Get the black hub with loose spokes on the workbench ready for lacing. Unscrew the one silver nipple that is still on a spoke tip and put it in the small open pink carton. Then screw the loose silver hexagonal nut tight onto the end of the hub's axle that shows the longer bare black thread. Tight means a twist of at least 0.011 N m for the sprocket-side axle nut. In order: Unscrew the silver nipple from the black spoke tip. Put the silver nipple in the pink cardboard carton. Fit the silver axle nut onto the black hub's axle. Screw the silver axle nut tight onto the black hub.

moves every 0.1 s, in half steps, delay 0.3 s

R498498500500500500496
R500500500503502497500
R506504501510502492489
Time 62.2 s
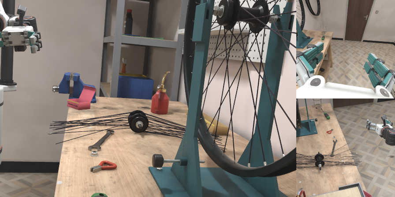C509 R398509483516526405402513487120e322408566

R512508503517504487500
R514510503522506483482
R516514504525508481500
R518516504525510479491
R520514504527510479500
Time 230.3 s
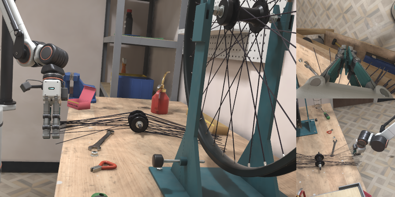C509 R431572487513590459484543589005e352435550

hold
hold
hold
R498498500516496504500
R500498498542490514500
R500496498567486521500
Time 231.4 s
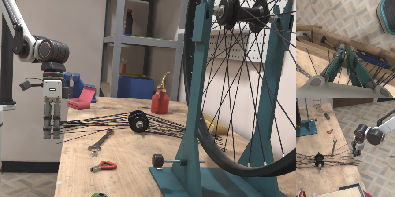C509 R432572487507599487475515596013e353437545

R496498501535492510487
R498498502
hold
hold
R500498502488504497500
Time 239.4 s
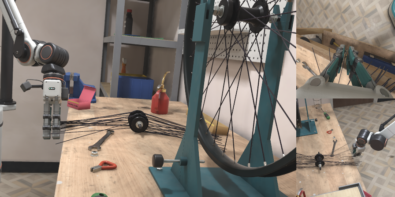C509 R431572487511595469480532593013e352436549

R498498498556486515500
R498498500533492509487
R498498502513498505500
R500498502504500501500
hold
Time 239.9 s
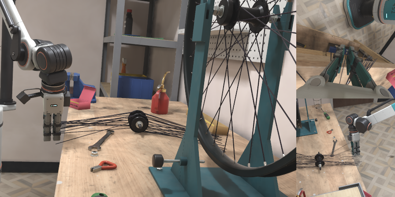C509 R432572486490591541465459584013e367449526

hold
hold
R498498502486502497500
R498496502463508490500
R497496505440514482500
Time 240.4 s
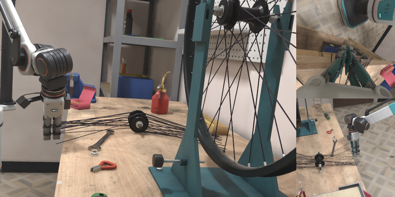C509 R432572486488588546465453581005e369451523

R496496507421518476500
R497496505410518473500
R495498503408518473500
R497498503420518474500
R497496503439512480500
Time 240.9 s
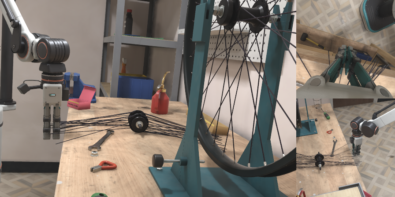C509 R431572486501600507471493595005e357440539

R500496502462508487510
R500496502483504494507
hold
R496498499
R496498499
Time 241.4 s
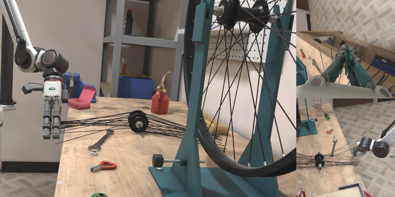C509 R431572487516581444489558581005e355436551

hold
R498498500515496505500
R498498498544490514500
R499498496567486519500
R499496496581482522500
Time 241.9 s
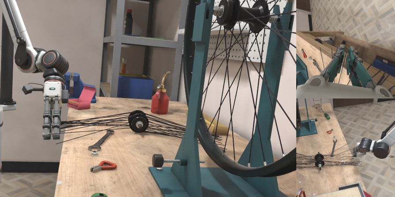C509 R431572487516581444489558581013e355436552

R501496496589480524500
R501498496589480524500
R501498496577482522500
R498496498556488517500
R498496500535492510487
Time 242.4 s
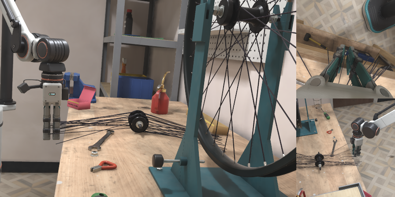C509 R431572487500599511470489595013e356439540

hold
hold
R498498502
hold
hold
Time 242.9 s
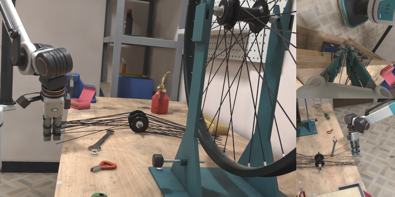C509 R432572486488588546465453581006e368451523

R498498502486504497500
R498498502465508490500
R497496505440514482500
R497496505421518476500
R497498505412518474500
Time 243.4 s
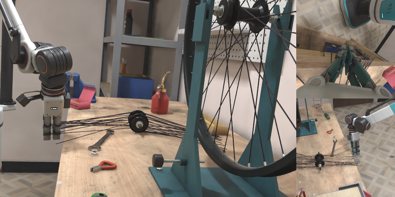C509 R432572486490591539466460585005e367449525

R497498505408520473500
R497496503417518475500
R499496504439512480500
R500498502462506487510
R498498502483502494507
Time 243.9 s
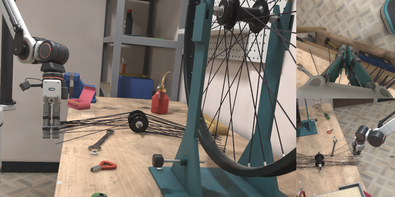C509 R431572487510596472479529593005e352436548

hold
R496496499
R498498498518498504500
R498498498544492514500
R498498498567486521500
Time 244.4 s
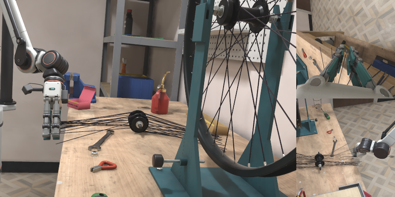C509 R431572487516580442489559580013e355436552

R501498496581482522500
R501496496587480524500
R501496496589480524500
R499496496577482522500
R498498498558486517500
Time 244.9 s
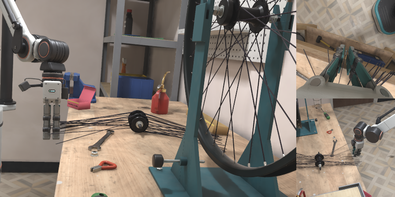C509 R431572487505600494474507596013e354437545

R498498502535492510500
hold
hold
hold
hold
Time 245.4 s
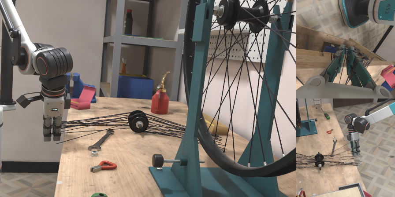C509 R432572486488588545465453581013e368450524

R500498500502500500487
hold
R498498500
hold
hold
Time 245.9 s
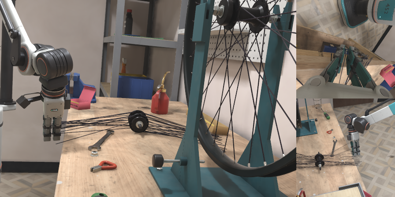C509 R432572486487588546465452581013e369451523

hold
R498496502486504497500
R498496502463508490500
R497496505440512482500
R496496507423518477500
R497496505412520474500
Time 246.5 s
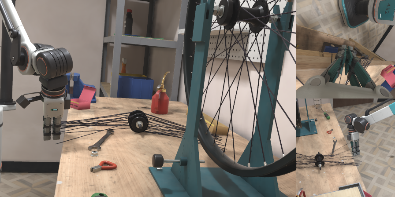C509 R432572486489590543466456583005e367450524

R497498505408520473500
R497496503419516476500
R497496503439512480500
R500498502462508487510
R500498502483502494507
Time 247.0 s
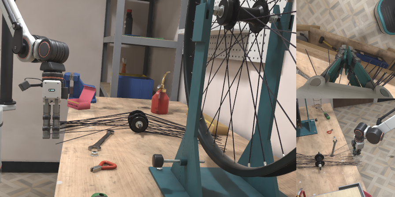C509 R431572487508598481477520595005e352436548

R498496500496500499500
hold
hold
hold
R498498500516498504500
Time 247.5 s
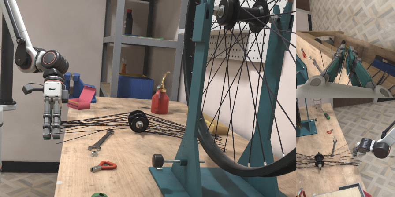C509 R431572487516581443489559580015e355436552

R498500500542492512500
R498498498567484519500
R501496496583480525500
R501496494588480526500
R501498494589480524500
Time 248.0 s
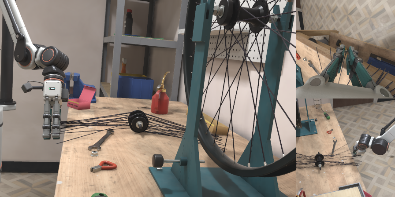C509 R431572487513589456485545588013e352435550

R501498496577484522500
R498496498556488517500
R498496502533492509487
R498498502514496503500
R498498502
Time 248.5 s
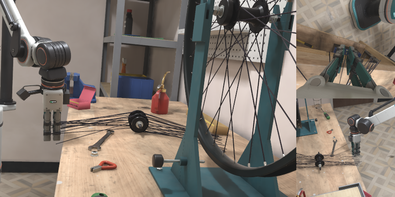C509 R432572486495596527467473590013e364446529

hold
hold
hold
R498498500488504497500
R498498502465508490500
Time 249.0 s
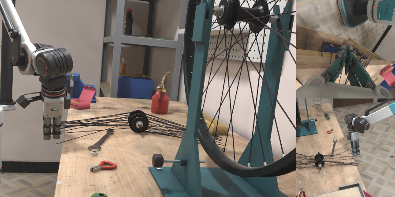C509 R431572486487588546465452581005e369451523

R497496505440512482500
R496496507421518476500
R497498505410520473500
R497498503408520473500
R497496503419516476500
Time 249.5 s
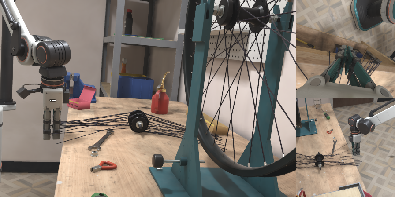C509 R431572486498599516469484594005e362443533

R497496503439512480500
R500498502462508487510
R500498502483502494507
hold
hold
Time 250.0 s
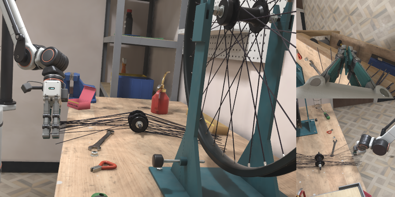C509 R431572487515585450487552584005e353436551

R496498499517498506500
R498498498544492514500
R499498496567486519500
R499498496581482522500
R501496496589480524500
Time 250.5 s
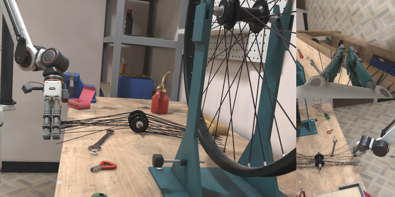C509 R431572487514586451486550585013e354436551

R501496496589480524500
R501496496577482522500
R498498498556486517500
R498498500535492510487
hold
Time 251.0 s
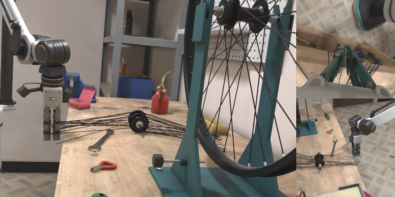C509 R431572487497598520469480593013e361442534

hold
R498498502
hold
hold
R498498502488504497500
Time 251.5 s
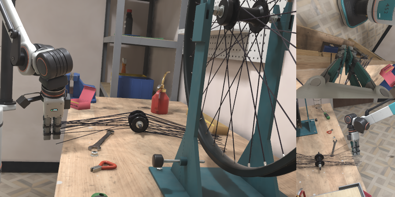C509 R431572486488588546465452581005e369451523

R498496502465508490500
R497496503440512482500
R497496505421516476500
R497496505410520473500
R497498505408520473500
R497498505419516476500
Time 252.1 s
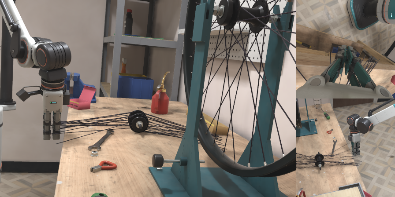C509 R431572486496597524468476592005e362443533

R497496503439512480500
R500496502462508487510
R500496502483504494507
R498498500
R496498499
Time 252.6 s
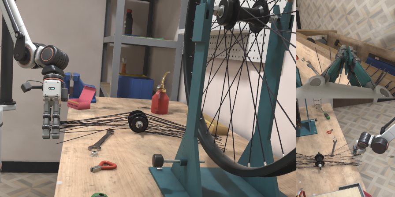C509 R431572487514588454485548587005e353436551

hold
hold
R498498500515496505500
R498498498542490514500
R499498496567486519500
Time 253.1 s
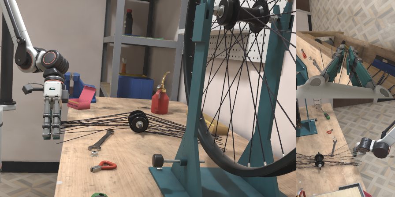C509 R431572487516581443490559580013e355436552

R501498496583482523500
R501496496589480524500
R501496496589480524500
R499496496577482522500
R498498498556488515500
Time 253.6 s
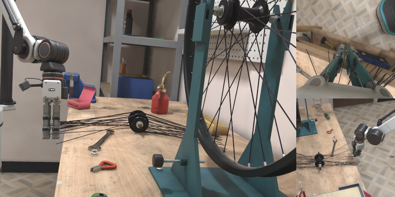C509 R431572487506599487475515596013e354437545

R498498502533492509500
R498498502513496505500
hold
hold
hold
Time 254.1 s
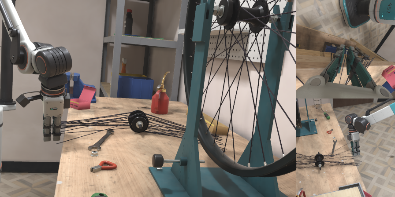C509 R432572486489589544466456583013e368450524

R500498500500500500487
hold
hold
hold
hold
hold
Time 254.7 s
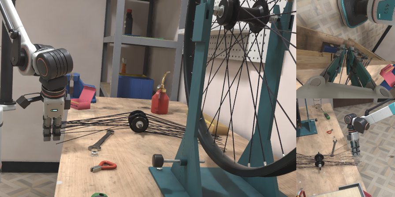C509 R431572486487588546465452581006e369451523

R498496502487504495500
R497496503464508488500
R497496505440514482500
R496496507421518476500
R497496505412520474500
R497498505408520473500
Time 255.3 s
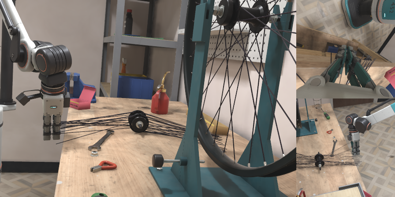C509 R432572486490591540466460585005e365447528

R497496503419516476500
R497496503438512482500
R500498502462508487510
R500496500483504494507
R496496499
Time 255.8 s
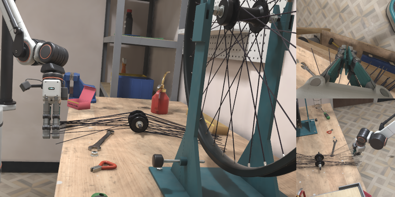C509 R431572487513590459484543589005e352435550

hold
R498498500518496504500
R500498500544490512500
R500498498567486519500
R501498496581482524500
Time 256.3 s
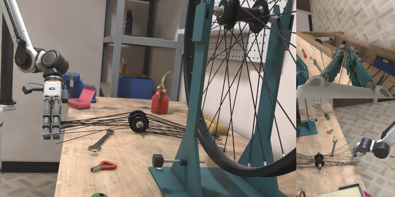C509 R431572487516580443490559580013e355436552

R501496494589478524500
R501496496589478524500
R499496496577482522500
R498498498556488517500
R498498500535492510487
